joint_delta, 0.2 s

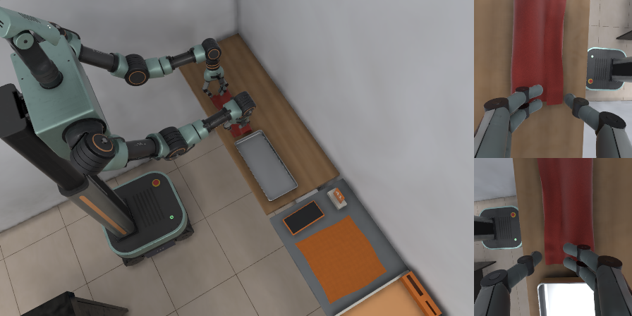R joints 38 -10 55 5 -97 8, 585 -98 53, -9 21 -97, 100 -1 -10, 30, tips 0 -25 146, 12 23 146, -12 23 147. L joints 39 -10 53 5 -97 7, 586 96 53, -10 -22 -97, -100 1 10, 31, tips 0 25 145, 12 -23 147, -12 -23 146. Torso joints 826. Base. Camera 247 -857 1493, 17 39 -91, 89 -46 -3

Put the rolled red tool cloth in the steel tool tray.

R546480447435514510502t500499500i500501500m500501500 L546482446441514510502t500501500i500499500m500499500 B500500500
